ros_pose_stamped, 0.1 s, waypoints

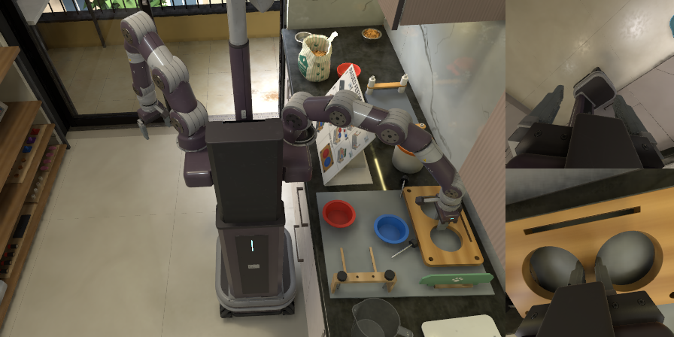R -218 -669 30, 0 -11 -99, -100 3 0, 22. L 237 368 121, 0 0 -100, 64 -77 0, 94. Base. Camera -950 -27 1260, 64 1 -77, -4 -100 -4
right_pose: {position: {x: -0.2184, y: -0.6694, z: 0.0300}, orientation: {x: 0.696, y: -0.716, z: 0.041, w: 0.040}}
right_gripper: {position: 0.0220}
left_pose: {position: {x: 0.2374, y: 0.3679, z: 0.1206}, orientation: {x: -0.941, y: -0.339, z: -0.003, w: 0.002}}
left_gripper: {position: 0.0940}
base: {forward: 0.0000, left: 0.0000, turn_left: 0.000}

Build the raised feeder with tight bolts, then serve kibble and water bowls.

right_pose: {position: {x: -0.2112, y: -0.6691, z: 0.0705}, orientation: {x: 0.695, y: -0.716, z: 0.040, w: 0.047}}
right_gripper: {position: 0.0007}
left_pose: {position: {x: 0.2377, y: 0.3684, z: 0.1205}, orientation: {x: -0.941, y: -0.339, z: -0.002, w: 0.001}}
base: {forward: -0.0009, left: 0.0000, turn_left: 0.000}
